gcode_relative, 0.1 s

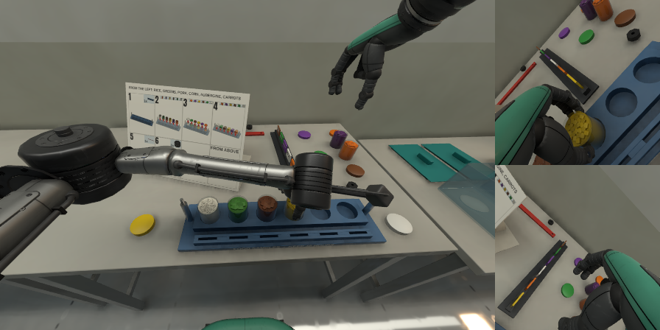R 505 -234 307, -1 -1 -100, 99 14 -1, 67, tips 15 6 125, 24 88 126, 7 88 125, -10 40 66, -22 39 59. L 390 -140 73, -1 -1 -100, -97 26 1, 47, tips 16 -14 125, 24 -76 126, 6 -76 126, -10 -42 56, -22 -41 51. Base. Head -2 34. Camera 150 -4 435, 73 -3 -68, -4 -100 1

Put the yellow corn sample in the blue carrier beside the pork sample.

T1 G91 G1 X12.4 Y-16.4 Z-7.0 A0.1 B0.0 C-3.6 S68.1
T2 G91 G1 X-0.2 Y-0.2 Z11.2 A0.0 B0.0 C0.0 S49.5
T2 M100 (thumb) -0.6 1.4 0.2
T2 M100 (index) 0.3 -1.8 0.2
T2 M100 (middle) 0.0 -1.7 0.3
